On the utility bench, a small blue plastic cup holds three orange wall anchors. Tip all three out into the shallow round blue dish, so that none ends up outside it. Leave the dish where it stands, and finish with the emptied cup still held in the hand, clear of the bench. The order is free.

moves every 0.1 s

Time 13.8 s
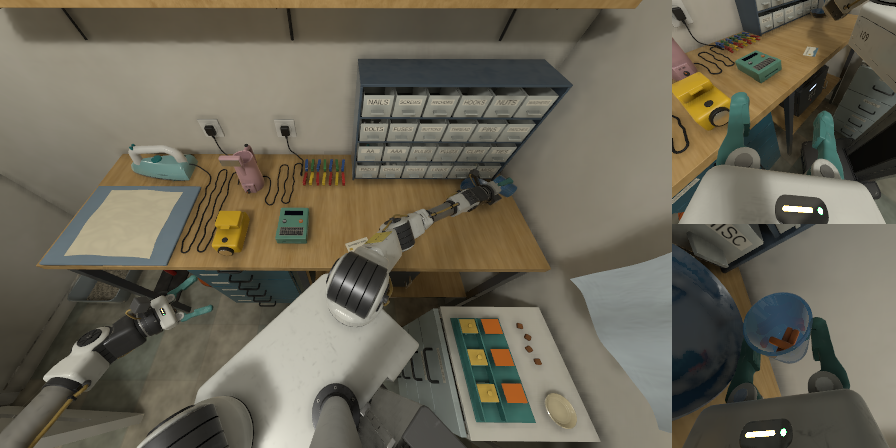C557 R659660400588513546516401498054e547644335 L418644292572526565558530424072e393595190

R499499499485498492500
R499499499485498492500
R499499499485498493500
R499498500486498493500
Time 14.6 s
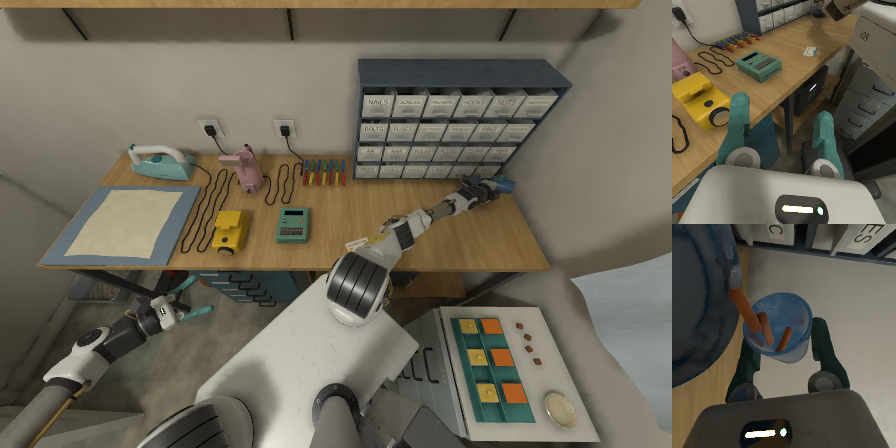C557 R657659401588513546494407537054e546644335 L418644292572526565558530424072e393595190

R496499503485497493500
R497499503487498494500
R497499502489499494500e497496505
R498499502491499495500
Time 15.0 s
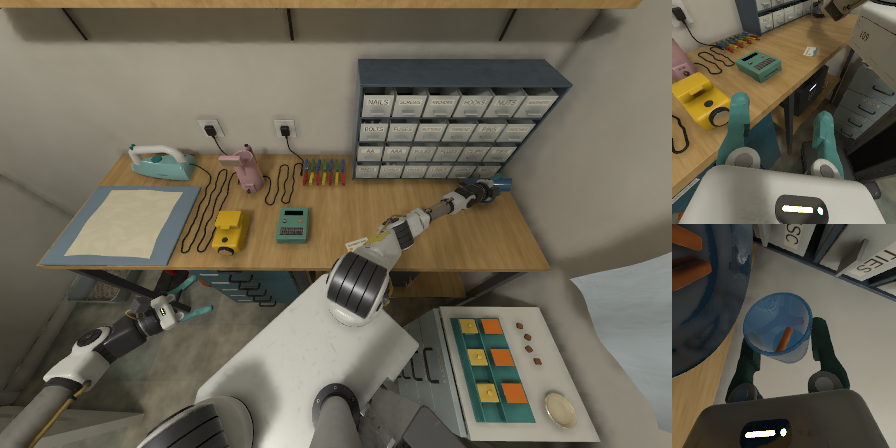C557 R656660402588513546484417554054e546644336 L418644292572526565558530424072e393595190

R498499501494499497500
hold
hold
R500498499500500500500
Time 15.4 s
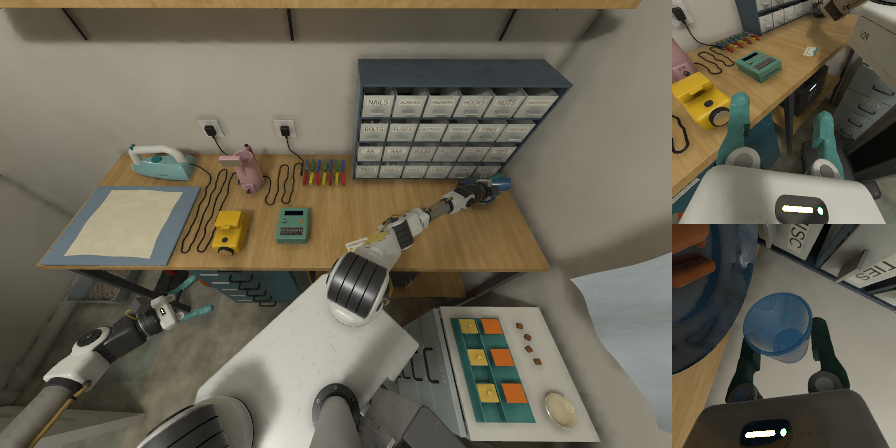C557 R656660403588513546481421558054e546644336 L418645292572526565558530424072e393595190

hold
hold
hold
hold
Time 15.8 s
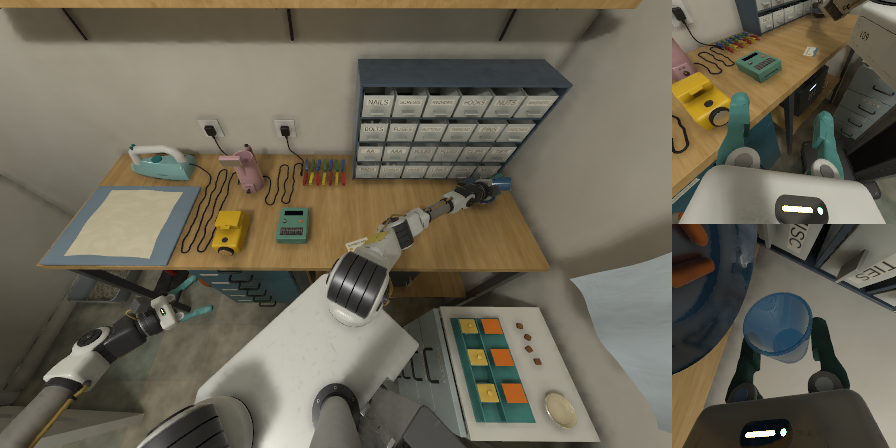C557 R656660403588513546481421559054e546644336 L418645292572526565558530424072e393595190

R499499499507501503500
R499499499515502507500
R499498499524503512500
R500498499530504515500
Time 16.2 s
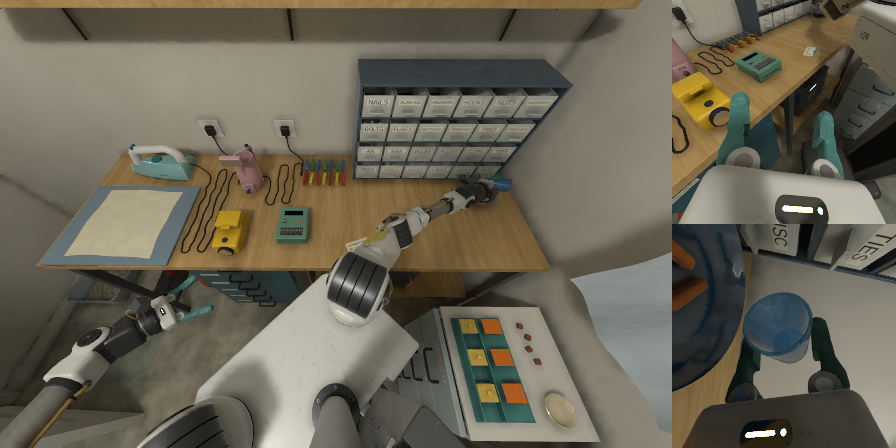C557 R656660403588513546494408538054e545643337 L418645292572526565558530424072e393595190

R500499499535505517500
R499499499538506519500
R499499499538506520500
R499498499538506519500
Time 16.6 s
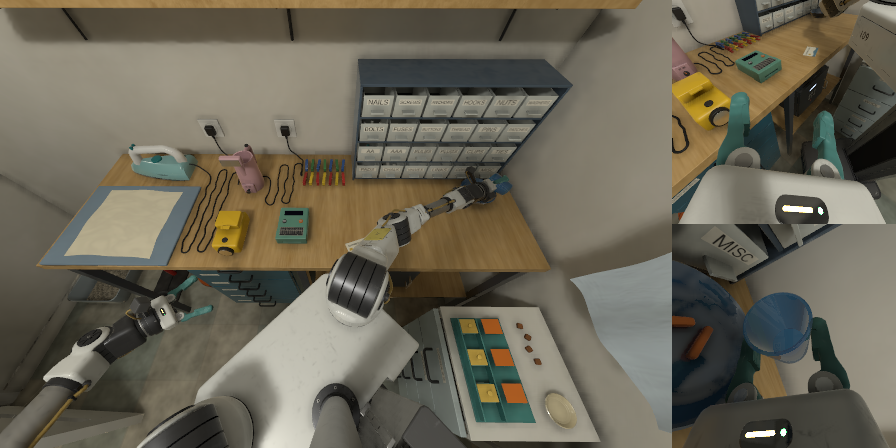C557 R656660403588513546519402492054e544642338 L418645292572526565558530424072e393595190

R500498499539506519500
R500499499538505519500
R500499499533504516500
R500498498528504514500
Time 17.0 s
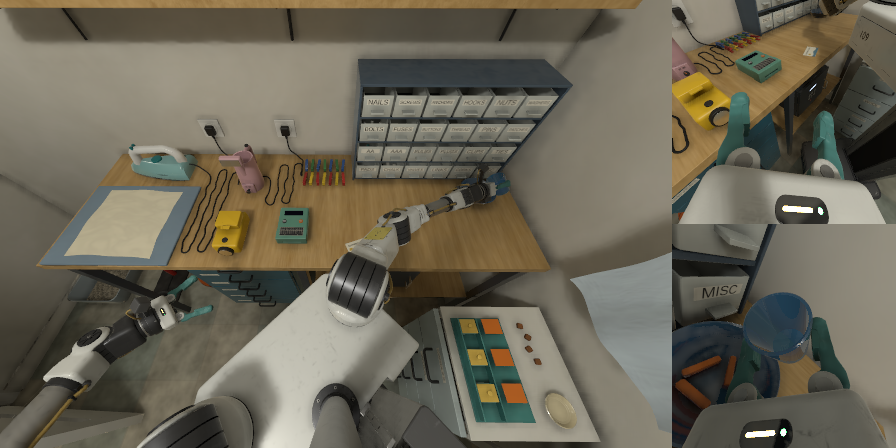C557 R656660403588513546541428444054e544641339 L418645292572526565558530424072e393595190

R499496496520505513500
R498493493513505513500
R496490490510505514500
R494488486509505514500
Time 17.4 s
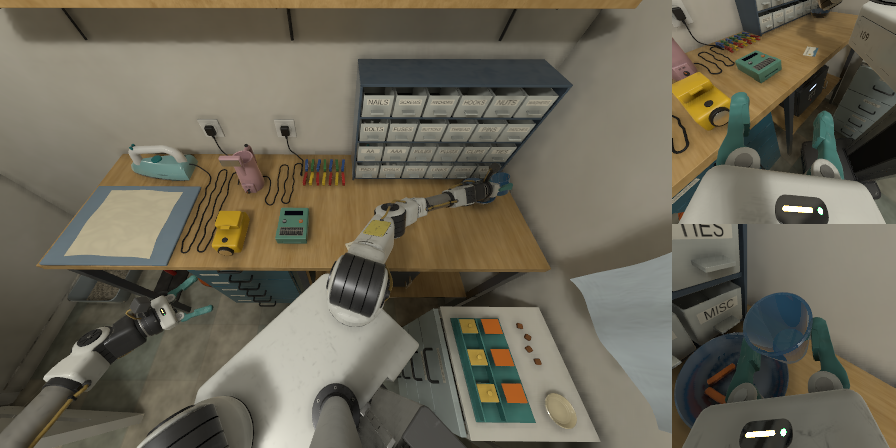C557 R656657401588520544548452426054e541636343 L418645292572526565558530424072e393595190

R492487482509505514500e481474519
R492486478509505514500e484470518
R491487476509505515500e486469515
R491488475509505515500e489469512
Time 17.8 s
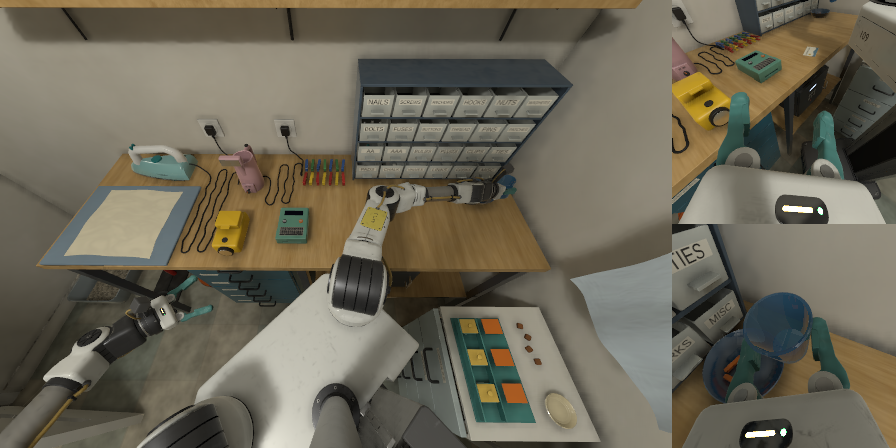C557 R652652392585533541550475417054e534626350 L418644292572526565558530424072e393595190

R491490475509505514500
R492492476508505514500
R493495479507504512500
R494497483506503510500
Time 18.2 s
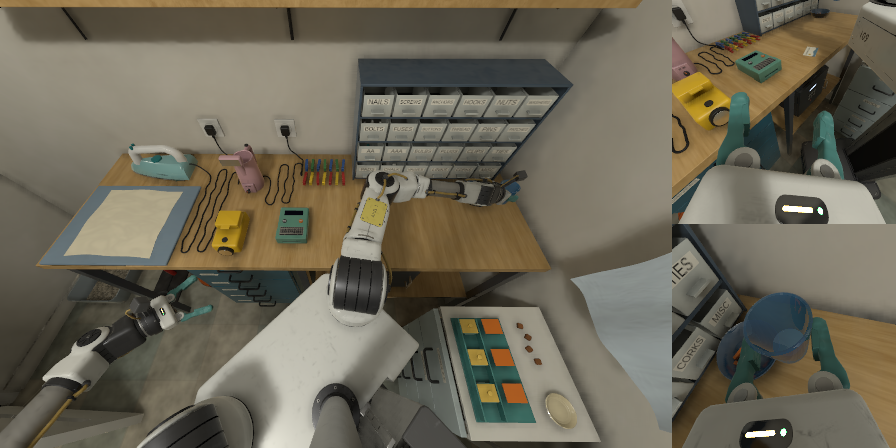C557 R649650383580544541548494412054e531615353 L418644292572526565558530424072e393595190

R496498488505502507500
R498498493503502505500
hold
R500498498
